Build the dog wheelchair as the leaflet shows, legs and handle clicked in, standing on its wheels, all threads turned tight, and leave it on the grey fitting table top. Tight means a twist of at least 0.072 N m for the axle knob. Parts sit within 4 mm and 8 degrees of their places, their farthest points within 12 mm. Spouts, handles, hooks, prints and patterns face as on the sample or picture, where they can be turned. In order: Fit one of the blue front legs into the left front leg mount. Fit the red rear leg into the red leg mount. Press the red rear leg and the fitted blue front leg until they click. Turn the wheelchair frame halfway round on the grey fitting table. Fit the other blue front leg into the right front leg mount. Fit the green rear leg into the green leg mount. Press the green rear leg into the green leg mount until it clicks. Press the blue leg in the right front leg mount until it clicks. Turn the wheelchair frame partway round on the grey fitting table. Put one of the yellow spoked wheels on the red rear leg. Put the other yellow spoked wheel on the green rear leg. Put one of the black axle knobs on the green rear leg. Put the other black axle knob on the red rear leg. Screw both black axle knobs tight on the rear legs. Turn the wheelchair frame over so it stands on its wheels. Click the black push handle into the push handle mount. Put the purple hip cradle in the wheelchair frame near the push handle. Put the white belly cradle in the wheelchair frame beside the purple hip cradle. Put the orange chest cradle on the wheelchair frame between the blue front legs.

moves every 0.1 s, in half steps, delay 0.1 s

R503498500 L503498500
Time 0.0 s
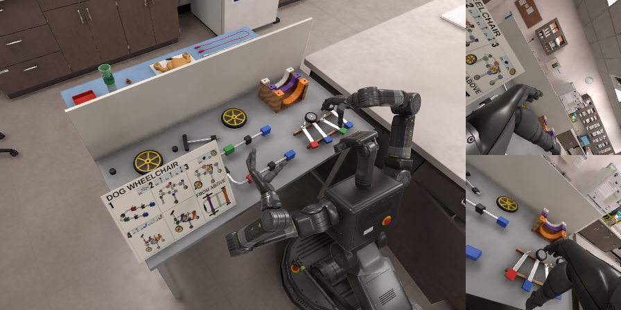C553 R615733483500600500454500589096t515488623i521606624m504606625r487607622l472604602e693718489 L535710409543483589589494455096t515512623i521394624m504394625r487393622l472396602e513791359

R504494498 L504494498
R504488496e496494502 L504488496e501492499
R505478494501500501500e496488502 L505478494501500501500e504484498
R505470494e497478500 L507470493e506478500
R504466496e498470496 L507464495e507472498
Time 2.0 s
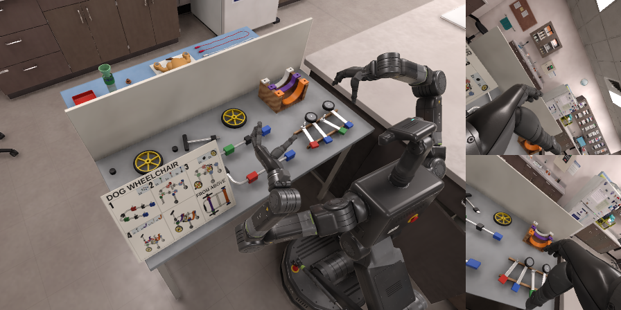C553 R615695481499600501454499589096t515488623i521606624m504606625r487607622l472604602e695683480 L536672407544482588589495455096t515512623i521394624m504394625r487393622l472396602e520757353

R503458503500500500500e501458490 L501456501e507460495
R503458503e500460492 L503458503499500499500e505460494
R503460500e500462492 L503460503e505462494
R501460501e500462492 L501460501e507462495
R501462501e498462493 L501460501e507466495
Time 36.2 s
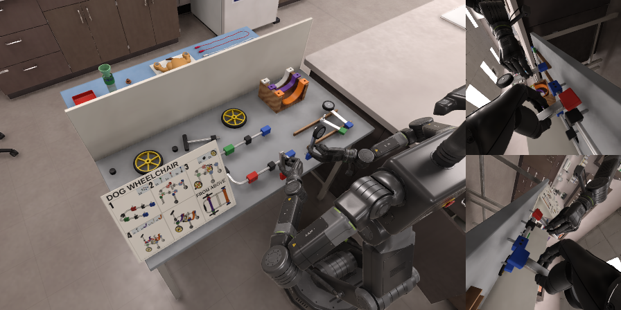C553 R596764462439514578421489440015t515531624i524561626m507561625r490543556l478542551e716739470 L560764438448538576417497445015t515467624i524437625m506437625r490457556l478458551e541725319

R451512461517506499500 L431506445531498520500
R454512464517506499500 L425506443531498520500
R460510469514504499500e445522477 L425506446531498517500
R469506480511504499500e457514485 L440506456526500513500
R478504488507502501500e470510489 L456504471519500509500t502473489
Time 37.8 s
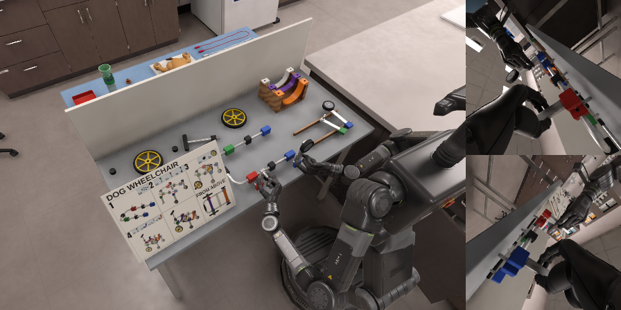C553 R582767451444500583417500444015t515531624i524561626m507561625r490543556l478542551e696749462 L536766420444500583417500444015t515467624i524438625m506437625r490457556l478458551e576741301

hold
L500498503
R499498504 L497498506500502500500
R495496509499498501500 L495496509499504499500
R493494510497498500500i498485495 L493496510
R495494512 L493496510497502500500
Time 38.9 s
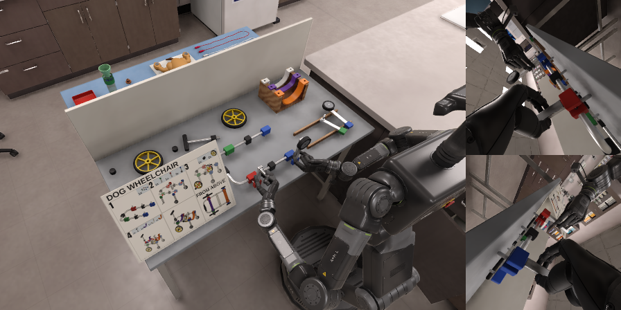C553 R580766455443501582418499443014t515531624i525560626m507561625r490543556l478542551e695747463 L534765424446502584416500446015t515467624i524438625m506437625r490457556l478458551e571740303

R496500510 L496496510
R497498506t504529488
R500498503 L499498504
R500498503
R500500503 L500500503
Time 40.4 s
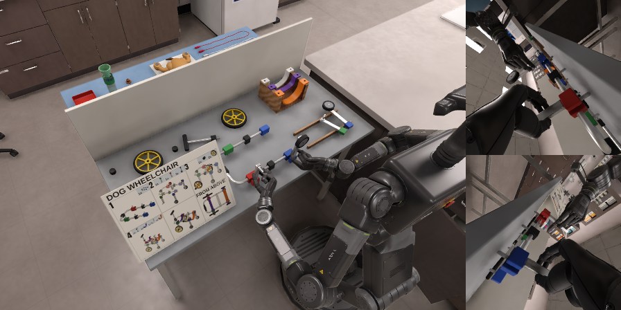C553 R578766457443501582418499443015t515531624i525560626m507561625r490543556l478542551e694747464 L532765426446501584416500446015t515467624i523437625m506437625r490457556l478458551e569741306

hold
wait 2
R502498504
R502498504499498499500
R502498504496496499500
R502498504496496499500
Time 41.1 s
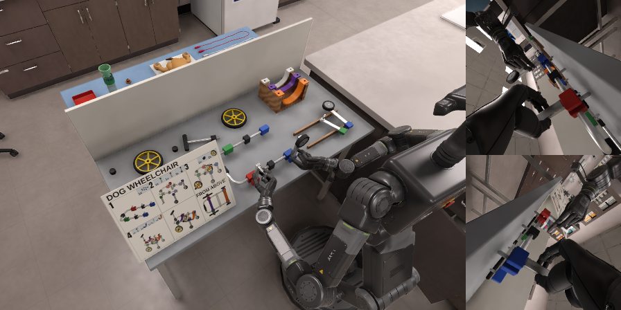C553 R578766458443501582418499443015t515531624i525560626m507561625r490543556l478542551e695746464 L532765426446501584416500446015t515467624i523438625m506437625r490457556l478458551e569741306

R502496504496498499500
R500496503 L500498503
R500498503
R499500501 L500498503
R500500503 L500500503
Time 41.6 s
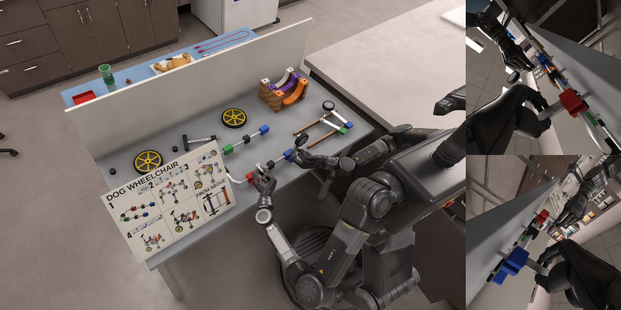C553 R578766458441504581419498441015t516531624i525560626m507561625r490543556l478542551e695745465 L532765426446501584416500446015t515467624i523438625m506437625r490457556l478458551e569741306

R500500503
R502500504 L502500504t501473489i498516494
R502500504 L502498504
R500498506
L500496503
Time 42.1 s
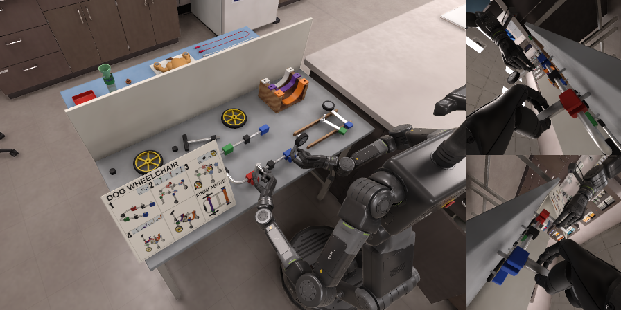C553 R577766458441504581419498441015t515531624i525560626m507561625r490543556l478542551e695745465 L532765427446501584416500446015t514467624i524438625m506437625r490457556l478458551e568741306

R499498504 L499498501
R499500501 L499498501
R499500501
R500500503 L500498503
L502498504
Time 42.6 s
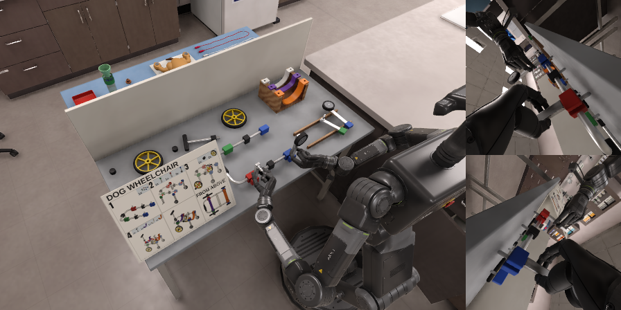C553 R577766459441504581419498441015t516531624i525560626m507561625r490543556l478542551e695745465 L531765427446502584416500446015t514467624i524438625m506437625r490457556l478458551e568741306

Rt505529488i497484493
L500498503500500500500
hold
Rt504528489i496486495m498486494 L501498501t503474490i497515494
Rt502514496i498493498m499493498 Lt501487496i499507497m500507497
Rt499500500i500500501m501500500 Lt500501500i501500500m500500501
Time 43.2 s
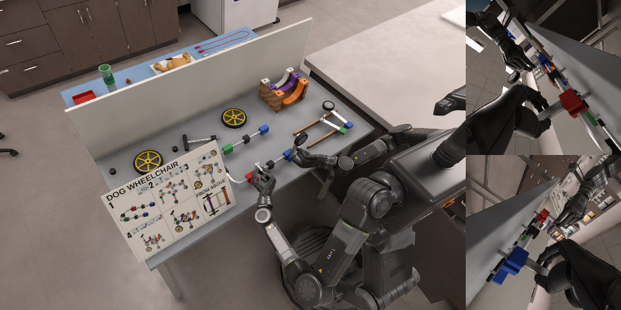C553 R577766459441504581419498441015t516531624i526560625m507561625r490543556l478542551e695745465 L531765427446501584416500446015t514467624i524438625m506437625r490457556l478458551e568742307

Rt500499500i501501500m501501500 Li501499500m500499500
Rt500499500i500501500m500502500 Lt500501500i500498500m500498500
Rt500499499i500502499m500502499 Lt500501499i499498500m500498499
Rt500497499i500503499m500503499 Lt500502500i500497500m500496500
Rt500491500i499510499m500508500r500499502l500499503 Lt500510500i500491500m500491500r500501502l500500502
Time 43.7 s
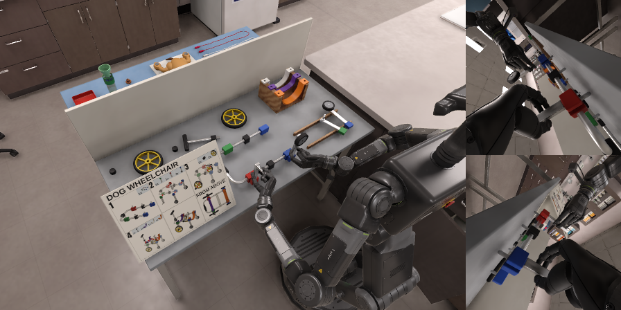C553 R577766459441504581419498441020t516528624i526563626m507563625r490543556l478542551e695745465 L531765427446501584416500446020t514470624i524436625m506435625r490457556l478458551e568742306

Rt500487501i499514500m499514501r500498506 Lt500515500i500486500m500486500r500502506l500501503
Rt500484501i498517500m499517501r500499505l501497504 Lt501518500i500483500m500483500r500501505l500501503
Ri499513500m499513500r500499503l501499504 Li500489500m500489500r500501503l501502506
Ri499507500r500498503l500500503 Lr500502503
Rr500498503l500500503 Lt500502500r500502504
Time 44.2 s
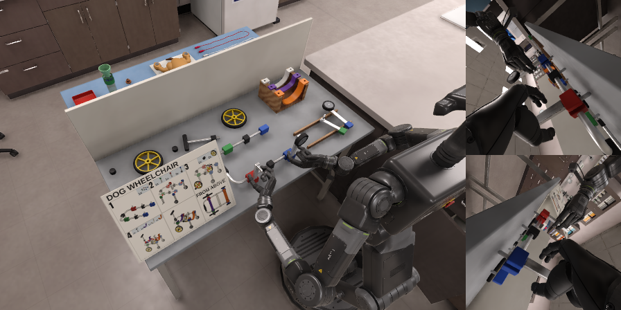C553 R577766459441504581419498441054t516512625i524581625m507581625r490541561l479539556e695745465 L531765427446501584416500446056t515488624i524418625m506417625r490459561l478460555e568742306

Rr500499503 Lr500501503
Lr500500502l500500501
R508498494r500501502l501500501e500496503 L506498497r500499501
R516496479 L511498488r500499501
R525492469496500502500 L519494476r500499501
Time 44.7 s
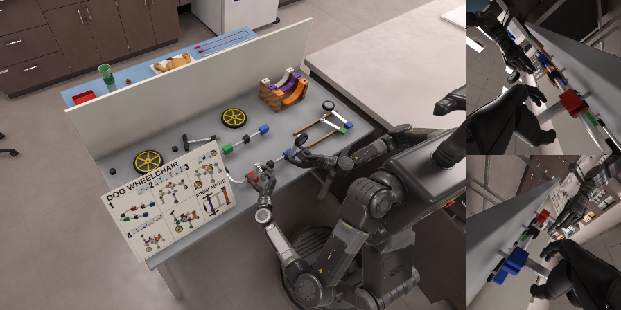C553 R577766459441504581419498441059t516510625i524583625m506584625r490539565l478539559e695745466 L531765427446501584416500446059t515490624i524417625m506416625r490461565l479461559e568741306

R534492463487502502500 L524490468501500499500
R533494470479506502500 L528474466500498494500
R528498485470508503500 L530456470498496490500
R524500495465510503500 L529438477498494485500
R521502500463510505500e517506494 L525430487498492479500
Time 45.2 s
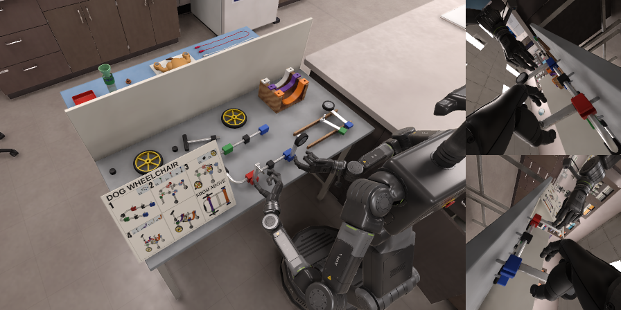C553 R585765451444515581417488445059t516510625i524583625m506584625r490540566l479539559e700748463 L538760419445504583417503444059t515490624i524417625m506416625r490460566l478461559e574736298

R520504505465510506500 L517428502496488478500
R522506509465510506500t499500500 L508436518498484479500
R520506510465510506500 L500448533498482482500
R518506513465510506500 L495458541498480482500
R516508515465510506500 L490466547498478482500
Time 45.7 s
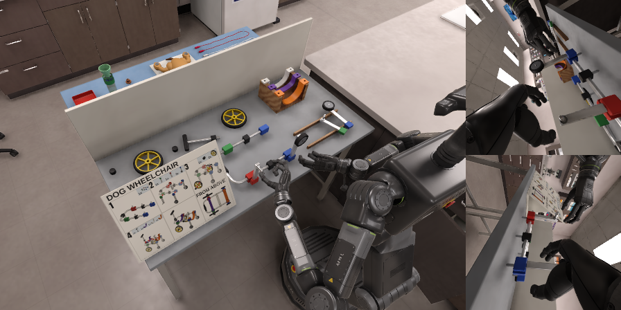C553 R590768451450539577414469460059t515509625i524583625m506584625r490540566l479539559e705750461 L541744420437517576426517435059t515490624i524417625m506416625r490460566l478461559e568725293

R516506518464510507500 L485474552496476483500
R515506519466510507500e518498501 L486482554497476486500
R514506521466510507500 L486486554498476487500e458536564
R511506521465510509500 L487490550498476487500e468542568
R511506521465510509500 L488492549497476486500e471542574
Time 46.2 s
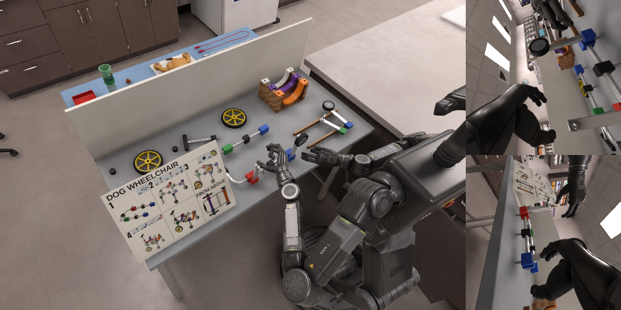C553 R594770455454560565413454481059t515509625i524583625m506584625r490540566l479539559e711750460 L536738432426529560445525420059t515490624i524417625m506416625r490460566l478461559e554730307

R509504519466510507500 L491494546497476486500e480544576
R507502520466510507500 L491494543498476487500
R505504518465512509500 L495494538497476489500
R505504518465512509500 L497496536497476489500
R505502518465510509500 L500496530497476489500
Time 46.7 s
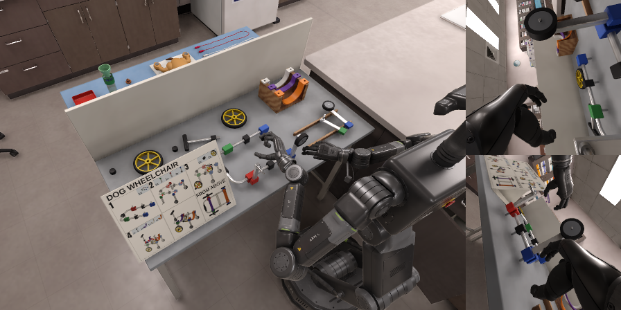C553 R596773459454575548417445506059t515509625i524583625m506584625r490540566l479539559e715750459 L533737443418540541468528410059t515490624i524417625m506416625r490460566l479461559e550742328

R502500518467510510500 L501498525497474489500
R501500517467510510500 L505500521497474489500
R502500515467510510500 L508500518497476489500
R501498514466510507500 L509502511495476490500
R499498513465510509500 L510504507494474489500
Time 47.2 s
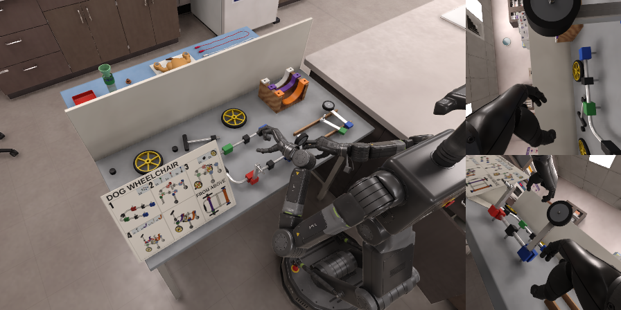C553 R596773463451583527423444532059t515509625i524583625m506584625r490540566l479539559e717751458 L533737449416550521493527404059t515490624i524417625m506416625r490460566l478461559e556754349

R498496514467510510500 L510508504494474489500
R498498514465510509500 L511512499494476489500
R496498513466508507500e498494509 L511516494494476489500
R495498512466508507500e496494510 L511522491494474489500
R492498512466508507500e495494509 L509528490494474489500
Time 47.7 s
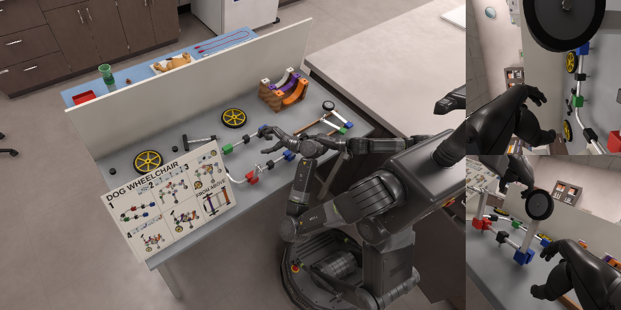C553 R595773466446584504431453555059t515509625i524583625m506584625r490540566l479539559e717750458 L536741448419559498518521404059t515490624i524417625m506416625r490460566l479461559e564759363

R489498512465508506500e492494509 L509534487492476490500
R486496512465508506500e489494512 L506544484491476489500
R485496511463508505500 L503554481491476489500
R479496511463508502500 L499562480491478489500
R475494513465506500500 L496568480490478491500
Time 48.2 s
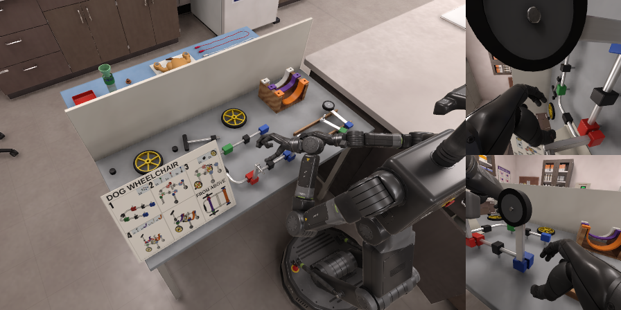C553 R592773468441579481438471573059t515509625i524583625m506584625r490540566l479539559e715749461 L538752444429566476541512410059t515490624i524417625m506416625r490460566l479461559e572763368

R469494510465506500500 L494568483491480492500
R467494510466506499500 L494562486493484493500e511504491
R468494509474506498500 L494548489494488495500
R476496505483504498500 L497532492496492496500
R487496502490502499500 L498516496
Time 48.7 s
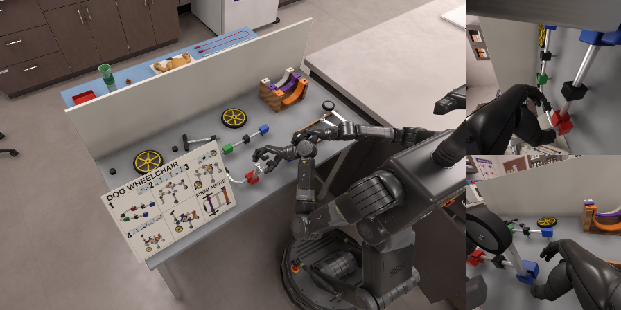C553 R584772470440570461442496581059t515509625i524583625m506584625r490540566l479539559e706746465 L537769439439568460556502417059t515490624i524417625m506416625r490460566l479461559e577764366

R497496500496500499500 L500504497
L501498499500500500500
hold
hold
hold
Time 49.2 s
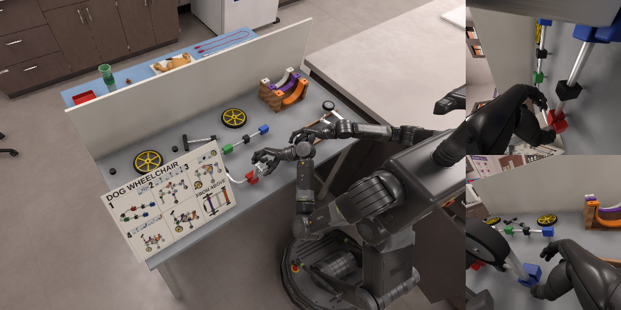C553 R582771470441569458442500582059t515509625i524583625m506584625r490540566l479539559e704745466 L537771439440568458557500418059t515490624i524417625m506416625r490460566l478461559e577765366

L501498499
R501498496 L501498496
hold
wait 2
R491508492t500502500i500499500m500499500 L491506492t500498500i499501500
R481518485500500503500t501504500i500497500m500498500 L481516485t500499500m500501500
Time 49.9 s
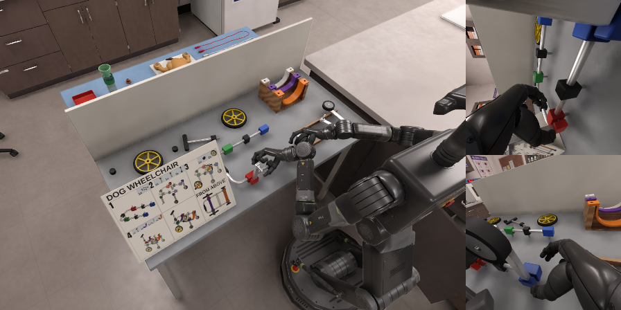C553 R582771470441569458442500582059t515509625i524583625m506584625r490540566l479539559e704745466 L537771438440568458557500418059t515490624i524417625m506416625r490460566l478461559e577765366

R478524483t500501500i500499500m500499500 L476522481
R478522483t500505500i500497500m500497500 L476524481
R481522485t500499500i500501500m500501500 L479522484
R484518488m500501500 L485518487
R493510493m500501500 L491510492
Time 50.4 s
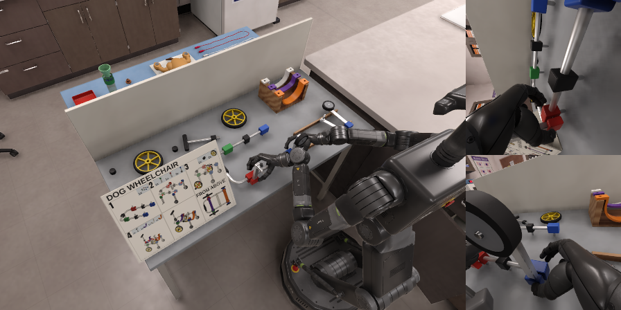C553 R576777466440568458442500582053t515513625i524581625m506581625r490540566l479539559e699749462 L531777434440568458557500418057t515489624i523418625m506417625r490460566l478461559e576765360

R498502496
hold
hold
hold
R500500497t500502500i500497500m500497500 L501500499500498500500t500497500i500503500m500503500
R499502499t500504500i500495500m500495500 L500502497t500495500i500505500m500505500
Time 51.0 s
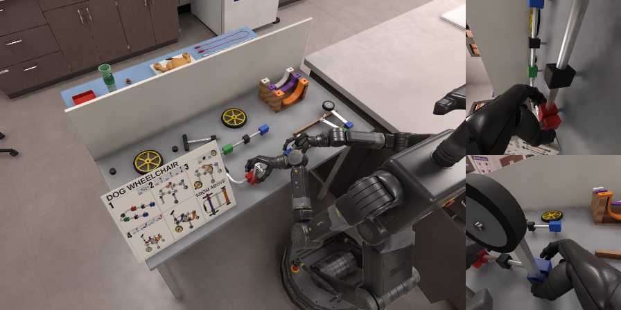C553 R575779465440568458442499582056t515511625i524582625m506582625r490540566l479539559e697750461 L529779433440568458557500418057t515489624i523418625m506417625r490460566l478461559e575764358

R499502499500500497500i500495500 Lt500495500
R499500499t500504500i500495500m500495500 L500500497t500495500i500505500m500505500
R500500497500500500500t500499500i500495500m500495500 L500500497t500501500i500505500m500505500
Ri500495500m500495500 Lm500505500
Ri500495500m500495500 Lt500502500i501500500m500505500
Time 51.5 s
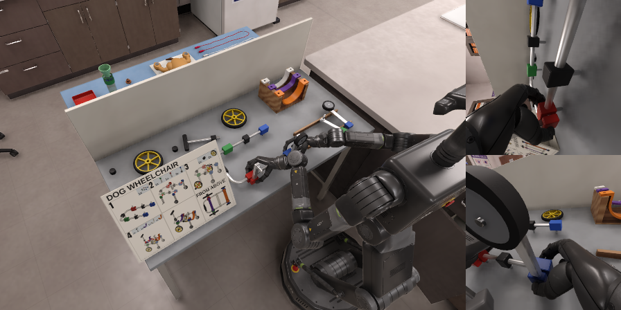C553 R574780465440568458442500582046t515514625i524575625m506575625r490540566l479539559e696750460 L529780433441568458558500419046t515485624i523425625m506425625r490460566l479461559e575765358

Ri500495500m500495500 Li500498500m500505500
Ri500498500m500495500 Lt500495500i500502500m500501500
Rt501512499i499496499m500497499 Lt501480498i499509499m500507498r500500498l500500498
Rt502528494i499490497m499491496r500501498l500500498 Lt503465492i499517497m500513495r500500497
Rt503542487i498482494m499484493r500500497 Lt504457485i498520494m499520491l501500497
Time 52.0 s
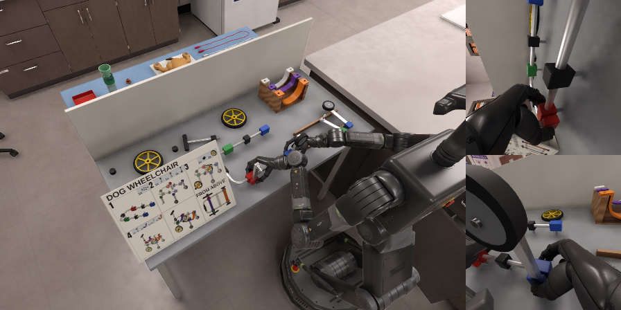C553 R574780465440568458442500582043t515513625i524571625m506571625r490540566l479539559e696750460 L529780433441568458558500419042t515484624i523427625m506427625r490460565l478461559e575765358

Rt504544485i498479494m499481492r500500497l501500497 Li498520494r500500497l501499497
Rt504544485i497476493m499478492r500500497 Lt504457484i498523493m499522491r500500497
Rm499477491r500500497l501501498 Lm500522492r500500497l500500498
Rr500500497l500500498 Lr500500497l500500498
Rt504544484m500479491r500500497l500500498 Ll500500498
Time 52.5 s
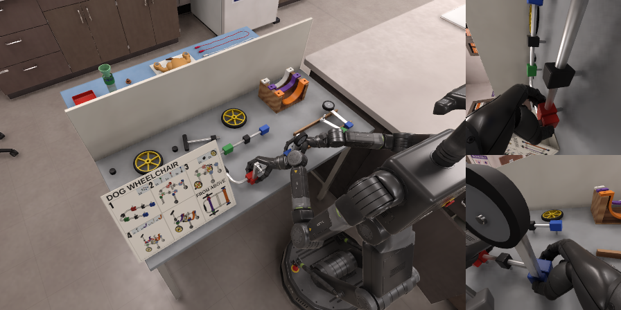C553 R574780465440568458442500582039t515516624i523570625m505570625r490540561l479540555e696750460 L529779433441568457558500419039t515482624i525428625m506428625r490460560l479460555e575765358

Rl500500498 Lr500499497l500499498
Rr500501497l500501498 Ll500499498
Rl500501498 Ll500499498
Rl500501498 Lr499499499
Rr500501499 Lt505458484r499499499
Rl500501499 L501500499
Rr499501499 Lr500499499
Rr499501499 Lr500499499
Rr499501499
R500498500
Rr500501500 Li496523493
hold
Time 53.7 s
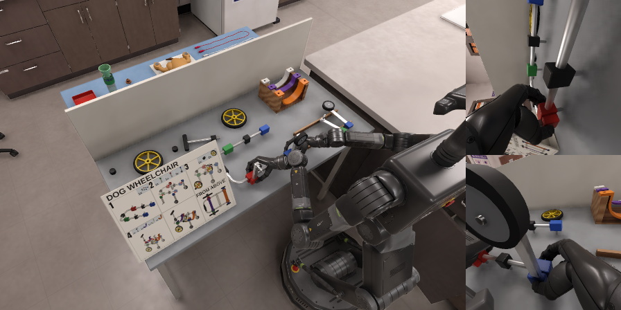C553 R574780465440568458442500582039t515516624i523570625m506570625r490543556l478542551e696750460 L529779433441568458558500419039t515482624i524428625m507428625r490457556l478458551e575765358

L501500499
hold
Rt503539488i498479494m499481493 Lt505462487i498521494m499521492
Rt501519497i499490498m500491498 Lt502482496i499510498m499510497
Rt500499500i500501500m501500500 Lt500501500i500499500m500500501
Rm500501500 Lm500499500
Rt500499500i500502500m500502500 Lt500501500i500498500m501498500
Rt500499500i500502500m500502500 Lt500501500i500498500m500498499
Rt500497500i500504500m500504500 Lt501503500i500496500m500496500
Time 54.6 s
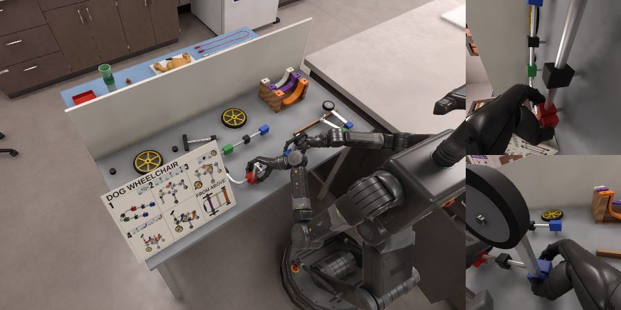C553 R574780465440568458442500582044t515513625i524572626m506572626r490543556l478542551e696750460 L529780432441568458558500419044t514485624i523426625m507426625r490457556l478458551e575765358

Rt500494499i500509499m500509499r500498503l501498502 Lt501508500i500491500m500491500r500500503l500501501
Rt500496500i500509500r500497504l500499503 Lt500505500m500493500r500501504l501502505
Rt500499500m500506500r500498506l501498506 Lt500502500i500496500r500502507l500501504
Rt500502500 Lr500501504l500501503
Rl500499502 L509488505r500499504l500500502
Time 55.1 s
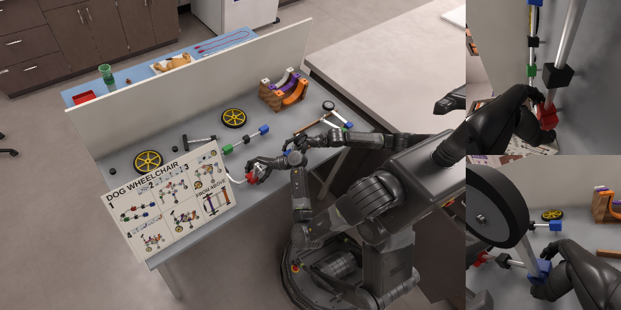C553 R574780465440568458442500582058t515509624i524582626m506582625r490540561l478540555e696750460 L529780432441568458558500419058t515490624i523418625m507418625r490459561l478460555e575765358

R503496500r500500502l500500502 L519476512t500499500r500500502l500500503
R504494501r500500502 L529466518r500500502
R506494503r500500502 L534460522503502500500
R506496503r500500502l501500502 L531458528507510498500r500500501l501500501
R506496503r500500502 L521462527513520498500r500501501
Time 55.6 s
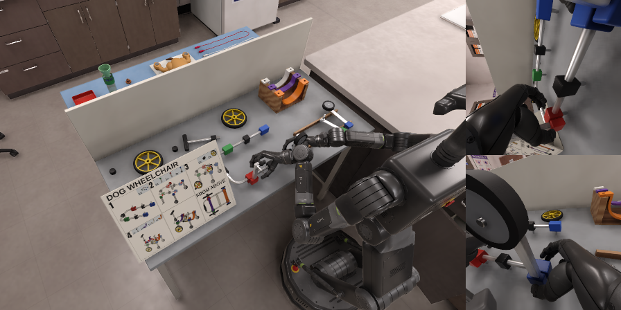C553 R575779465440568458442500582057t515511624i524582626m506582625r490540564l478539558e697750461 L535773437440569460557501418057t515489624i523418625m507418625r490459564l478460558e577765363

R504494501 L515466525517528499500
R504492501e505492510 L511472521518532501500r500501501l500501501
R506492503 L509474519517534502500
R507492504 L509476517516534503500e465486455
R506492503 L511476515513536506500e462484452
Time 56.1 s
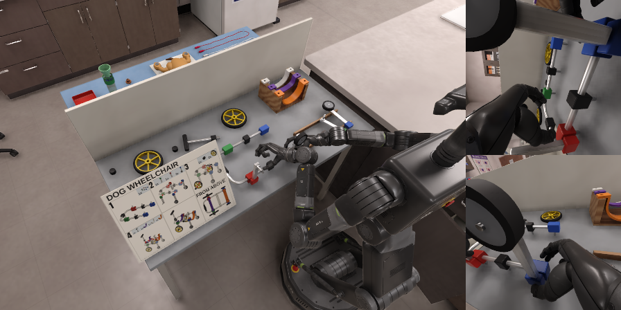C553 R576778466440568458442500582057t515511624i524582626m506582625r490540566l479539560e698749462 L538765445433573488533514406057t515489624i523418625m507418625r490460566l478461559e574764358

R506492503 L510478512510536509500e464482454
R507492504 L509478511509534514500e465480455
R507492504 L509480508506534517500
R507492504 L509482508502534518500
R507492504 L507484507499534518500
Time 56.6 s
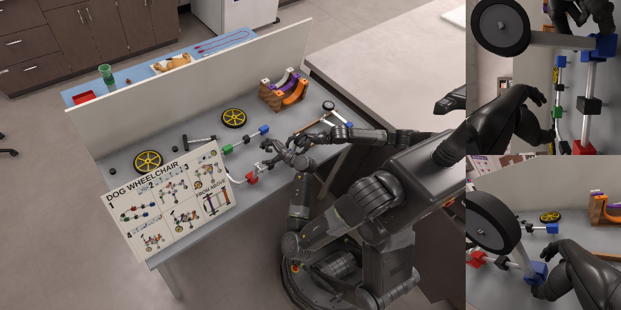C553 R577776467440568458442500582057t515511624i524582626m506582625r490540566l479539560e699748463 L540759449425564516499523403056t515489624i523418625m507418625r490460566l478461559e564759346

R507492504 L506484505499532518500
R506492503 L506484505498532520500
R506492503 L504486504495532523500
R507494504 L502486504495530523500
R509494505 L500488503493528523500
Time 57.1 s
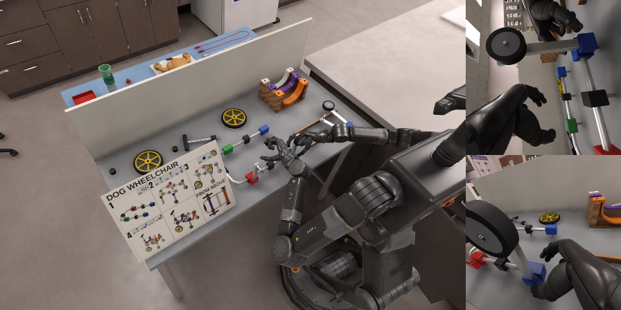C553 R579774468440568458442500582057t515511624i524582626m506582625r490540566l479539560e701747464 L541755451422550538466517407056t515489624i523418625m507418625r490460566l478461559e552749337

R509492505 L499488504491528524500
R509492505 L497490503490528523500
R510492504 L496490504490528523500
R510492504 L496490504487528523500
R510492504 L493490505487528523500
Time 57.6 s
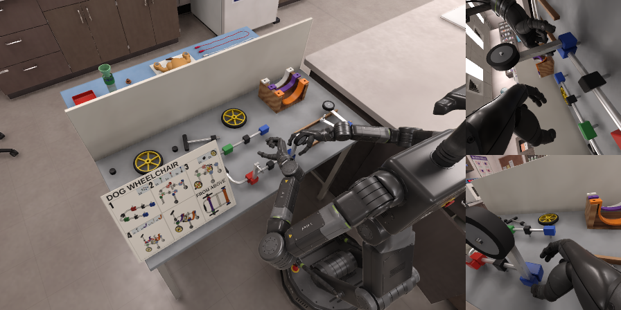C553 R581773469440568458443500582057t515511624i524582626m506582625r490540566l479539560e702746465 L540752453425538554441499419056t515489624i523418625m507418625r490460566l478461559e540735334

R510492507 L493492505487526523500
R512492508 L493494505485528522500
R513492506 L495494506485528522500
R514494505 L492496506484526521500
R516494506 L492496506484526521500
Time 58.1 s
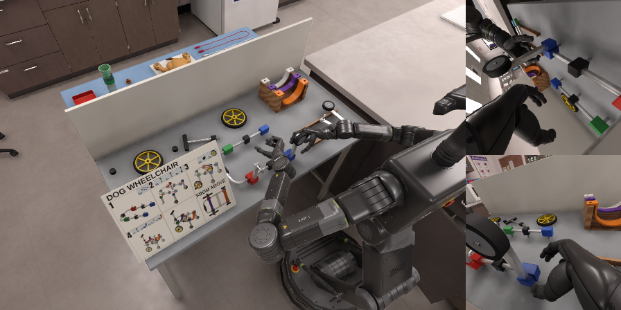C553 R583771470440568458443500582057t515511624i524582626m506582625r490540566l479539560e705745466 L538751455433531568426475438056t515489624i523418625m507418625r490460566l478461559e530719335

R517496508 L492496506483526519500
R516496509 L493496507483528519500
R517498508 L492498509481528518500
R517498508 L492500509481528518500
R517498508 L495500509480528517500
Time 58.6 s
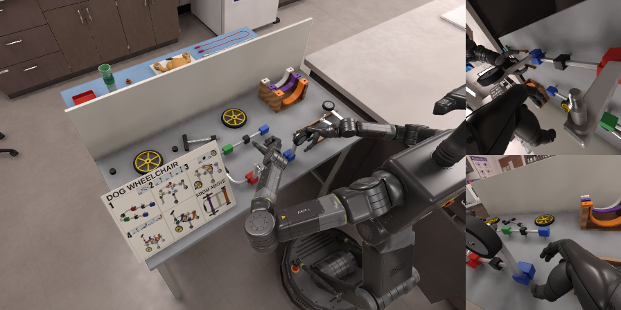C553 R587771473440568458443500582057t515511624i524582626m506582625r490540566l479539560e709744467 L535751457446532578420453463056t515489624i523418625m507418625r490460566l478461559e525707339

R517496508 L495500509478528515500
R517498508 L496502510478530515500
R517498508 L498502511477530514500
R519500506 L499502513476530511500
R519500506 L501502511475528510500
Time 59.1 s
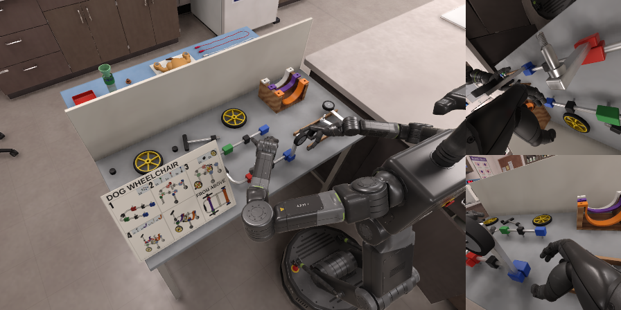C553 R591771475440568458442500582057t515511624i524582626m506582625r490540566l479539560e713742468 L534752460462542582422438496056t515489624i523418625m507418625r490460566l478461559e523703345

R516500506 L502504510476528508500
R516498506 L503504511475528507500
R516498506 L503504511475528504500
R514498505 L506506511473528503500
R513498504 L508508510473526503500
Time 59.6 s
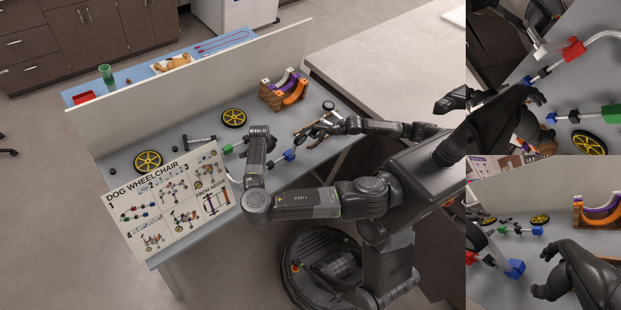C553 R595771477440568458443500582057t515511624i524582626m506582625r490540566l479539560e716741468 L535754463481559578428437530056t515489624i523418625m507418625r490460566l478461559e522705358

R513498504 L510508507473526500500
R513498504 L512508505471526496500
R511498502 L514510502470522494500
R509498502 L517510499470522494500
R509498502 L520510493471520490500
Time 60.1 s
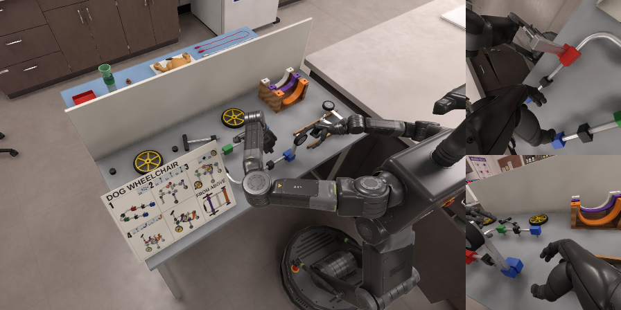C553 R597771478440568458442500582057t515511624i524582626m506582625r490540566l479539560e719740468 L539759464502580560439454564056t515489624i523418625m507418625r490460566l478461559e525706377

R510498504 L521510489470518486500
R509498502 L523512480468514485500
R507498501 L526512472468510485500
R506498500 L528512460469506483500
R506498500 L527510452472504480500
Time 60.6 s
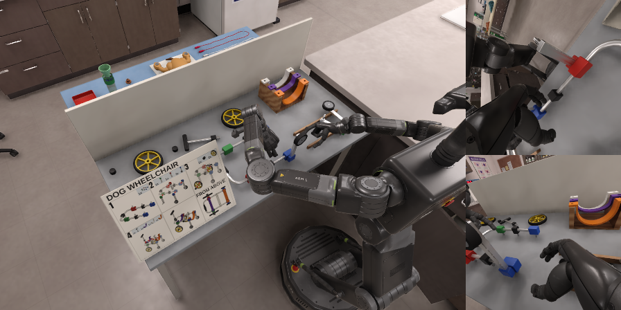C553 R599771479440568458443500582057t515511624i524582626m506582625r490540566l479539560e720739468 L545762458520591537442480579056t515489624i523418625m507418625r490460566l478461559e528707386

R506498500e503494506 L522508458477502484500
Re503494506 L515506468484500488500e501504501
L510502483490500493500
hold
L503498497500500500500
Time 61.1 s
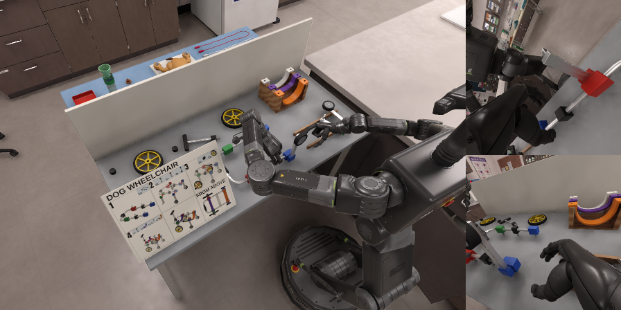C553 R600771479440568458442500582057t515511624i524582626m506582625r490540566l479539560e721738469 L549764449531593522442500582056t515489624i523418625m507418625r490460566l478461559e529709387

L501498499
Lt500499500i500501500m500501500
L501508499t500495500i500505500m500505500
L501520499
L503534497t500495500i500505500m500505500
